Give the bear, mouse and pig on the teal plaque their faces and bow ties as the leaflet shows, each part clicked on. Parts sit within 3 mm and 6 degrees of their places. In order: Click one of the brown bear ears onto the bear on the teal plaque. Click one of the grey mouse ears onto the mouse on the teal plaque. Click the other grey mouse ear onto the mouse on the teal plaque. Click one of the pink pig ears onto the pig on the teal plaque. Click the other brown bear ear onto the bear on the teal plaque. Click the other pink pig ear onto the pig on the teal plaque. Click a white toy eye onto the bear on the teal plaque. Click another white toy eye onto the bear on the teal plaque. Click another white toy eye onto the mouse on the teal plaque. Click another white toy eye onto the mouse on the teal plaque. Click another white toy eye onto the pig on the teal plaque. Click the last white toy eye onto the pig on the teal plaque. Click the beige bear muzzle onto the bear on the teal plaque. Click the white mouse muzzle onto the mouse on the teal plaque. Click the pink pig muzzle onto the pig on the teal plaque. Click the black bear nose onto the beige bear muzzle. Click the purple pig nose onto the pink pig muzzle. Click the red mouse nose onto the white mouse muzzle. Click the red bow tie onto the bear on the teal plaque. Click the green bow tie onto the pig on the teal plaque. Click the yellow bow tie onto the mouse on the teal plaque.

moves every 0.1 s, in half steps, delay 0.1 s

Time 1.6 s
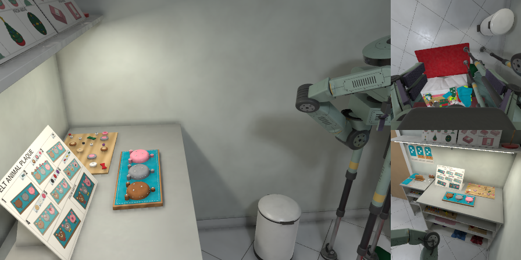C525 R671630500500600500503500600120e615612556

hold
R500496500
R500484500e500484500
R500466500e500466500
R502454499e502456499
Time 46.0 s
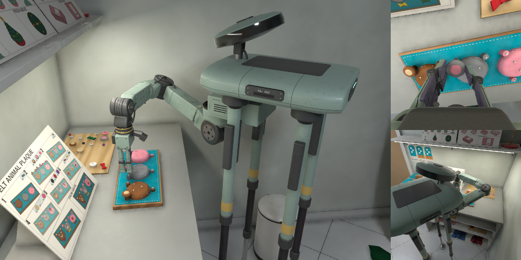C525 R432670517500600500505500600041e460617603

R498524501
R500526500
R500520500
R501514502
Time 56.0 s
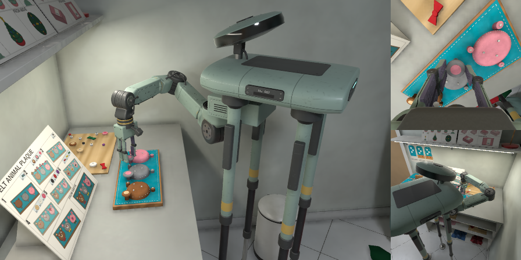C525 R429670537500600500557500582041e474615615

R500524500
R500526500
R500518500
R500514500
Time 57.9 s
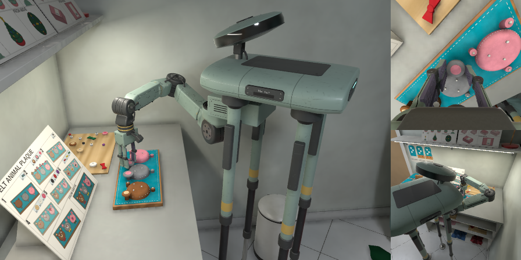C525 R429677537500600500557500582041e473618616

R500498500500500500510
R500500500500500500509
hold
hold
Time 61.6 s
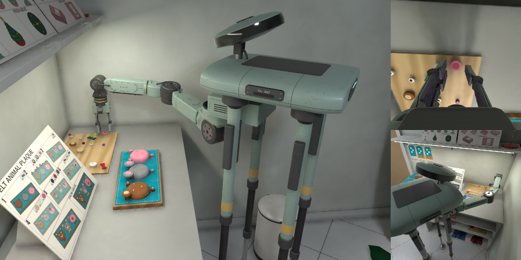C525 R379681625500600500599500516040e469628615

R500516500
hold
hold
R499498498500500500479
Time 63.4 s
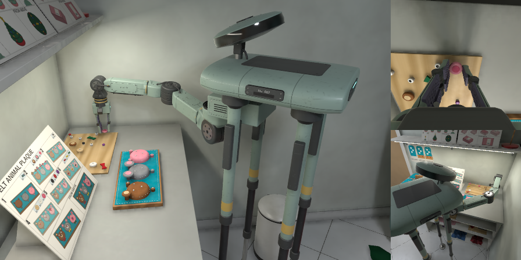C525 R379678624500600500599500516028e469625615

R535434445
R549448427499502498500
R557466412
R560482405
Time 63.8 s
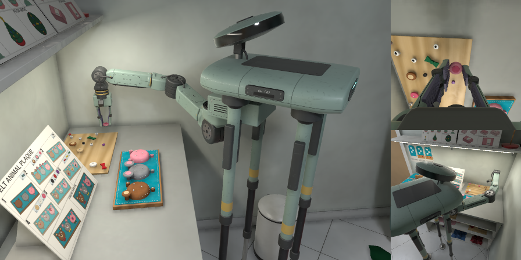C525 R386666614499600501599500515028e476619618

R560492405
R561498407497502499500
R562502405
R562502405
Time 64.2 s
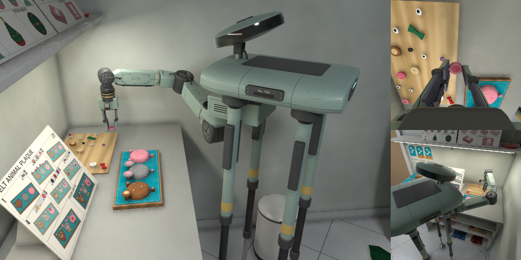C525 R399663594499600501599501514028e485616622

R561500403e513480498
R561500403498502496500
R560502405
R560508405497502499500
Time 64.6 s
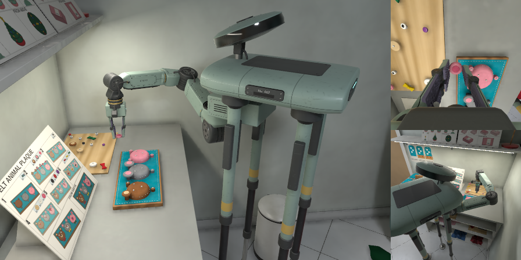C525 R413663573500600501599500514028e488612622

R558512409
R548516425
R536522442e480514496
R522524463e479530502
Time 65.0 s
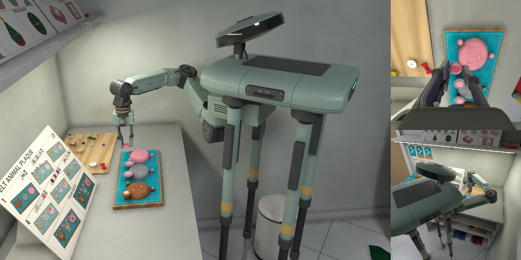C525 R424666555500600501599500513028e487609620

R511520481e484532503
R504510494e493518504
hold
hold
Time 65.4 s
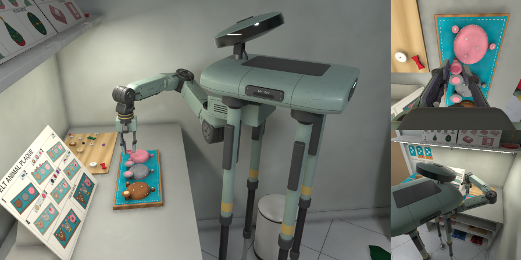C525 R428670549500600500599500513028e483614620

hold
R500514500
R500526500
R499526498
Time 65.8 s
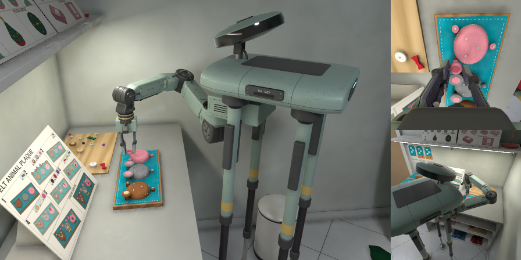C525 R428671549500600500599500513028e483615621

R499520498
R500514500
R500510500
R500512500
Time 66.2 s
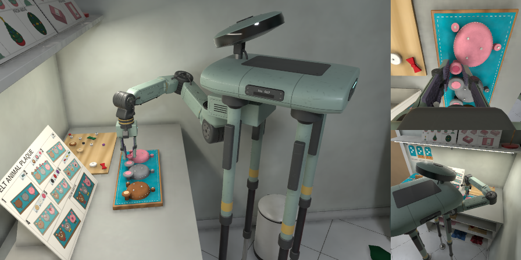C525 R428676549500600500599500513028e483617621

R500516500
R500520500
R500526500
hold
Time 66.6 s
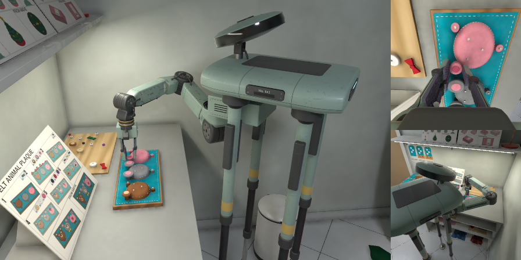C525 R428677549500600500599500513028e482617621

R500526500
hold
hold
R500512500
R500500500
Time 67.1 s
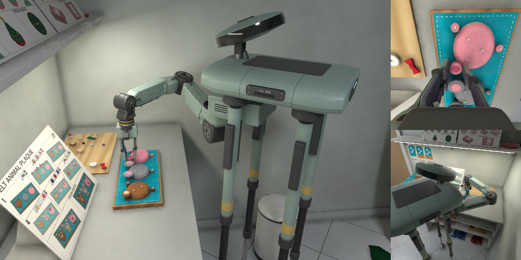C525 R428677549500600500599500513028e482617621

R500498500
hold
R500496500
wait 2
R500498500501500502510
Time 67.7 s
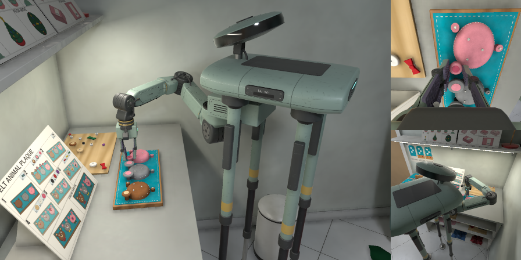C525 R428677549501600500599499513028e482617621

R500500500501500502509
hold
hold
hold
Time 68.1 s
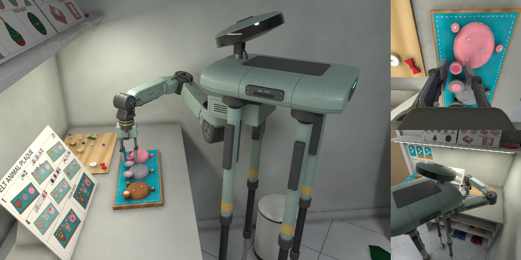C525 R428677549500600500599500513037e482617621

R500498500
R500490500
R498478501500500500507
R489462505
R476454514503496501500
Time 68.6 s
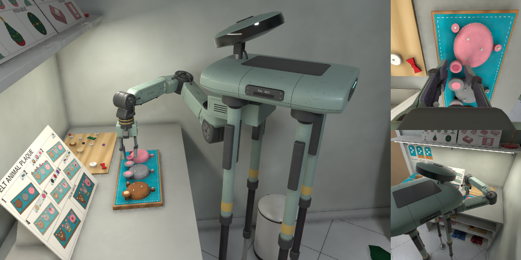C525 R427674549500600500599500513037e483616621

R449460527505492502500
R423472543507492501500
R409486550507492501500
R401496553508490503500
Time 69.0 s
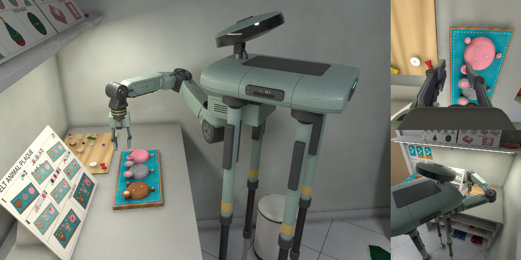C525 R417666555499600503599500517044e480613618

R400502556511488504500
R402504555511490504500
R400506556509490505500
R400506556509490505500
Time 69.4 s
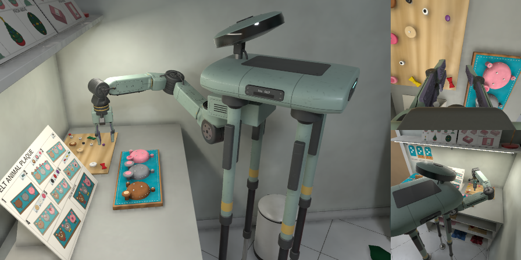C525 R393665569497599510597500525044e468615611

R400506556509490505500
R401506553510490506500
R400510554510488506500
R400512556512488505500
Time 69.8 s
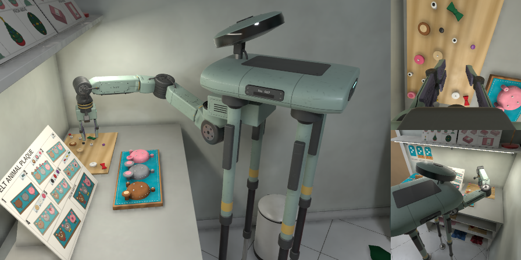C525 R374666579495599515595500531044e460617604

R404518554511490504500
R410522549509490505500
R426532539507492505500
R447536528507494505500
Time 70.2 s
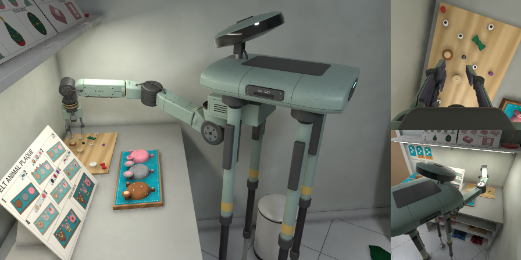C525 R354670591493598520592499539044e448622590

R469532518506494504500
R484524508506496504500
R494514501
hold
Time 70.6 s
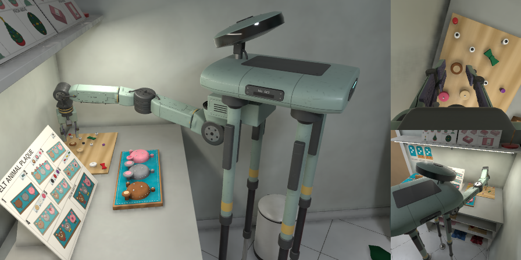C525 R346677595490597523591499542044e443626583

hold
hold
R503510501
R506520499
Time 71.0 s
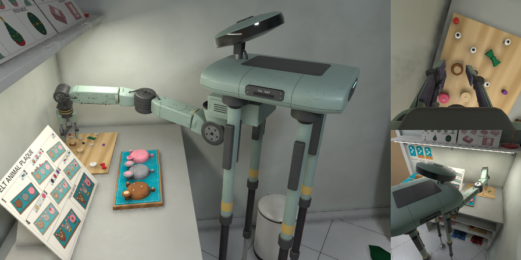C525 R346677595489597524591500542044e443627583

R506528499
R504526500
R504520498
R502514499
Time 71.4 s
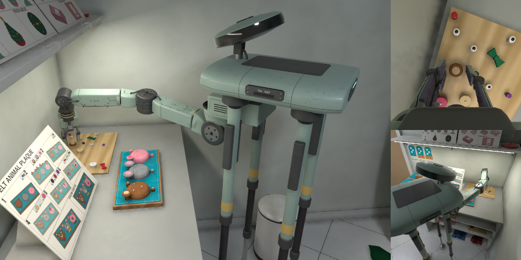C525 R347682594489597524591500542044e444628586

hold
hold
R500500500498500501479
hold
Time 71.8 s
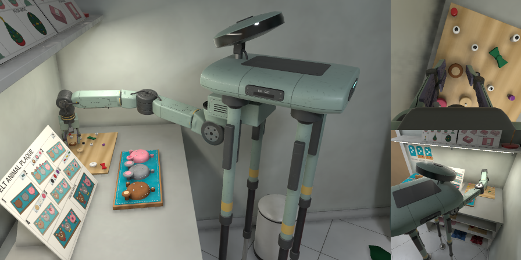C525 R348684594489597524591500542044e444629587

hold
hold
hold
hold
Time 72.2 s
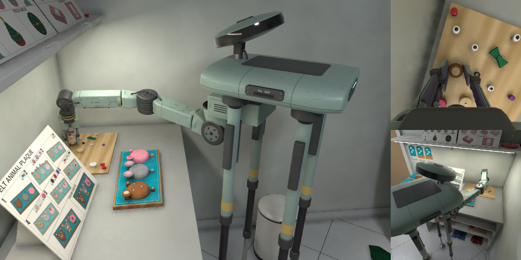C525 R348684594489597523591500542033e445629587

hold
hold
hold
hold
R500486500
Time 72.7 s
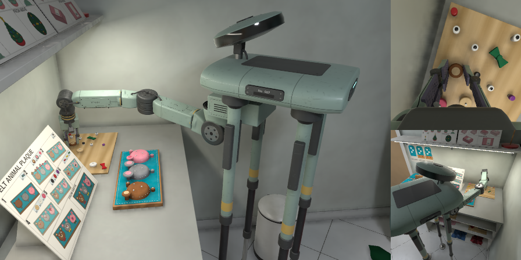C525 R348684594489597523591500542033e445629587

R502468499
R511440490500498500500
R521424479502496499500
R541430457501494497500
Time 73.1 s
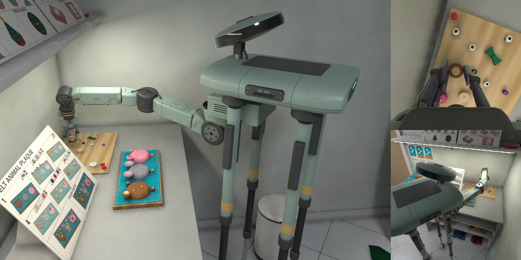C525 R349675593488597523590501543033e446623588

R561444434499494498500
R573464426499494498500
R577480422499494498500
R580494418499496498500
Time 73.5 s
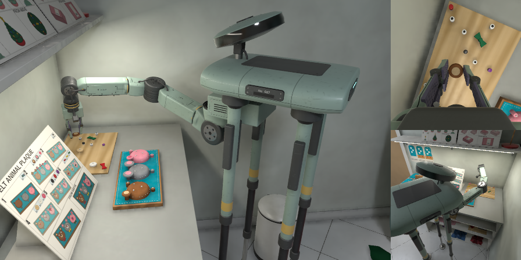C525 R360664581487596523588500547033e453616595

R581500415497496499500
R580500418496494497500
R579500416498494496500
R578502419499494498500
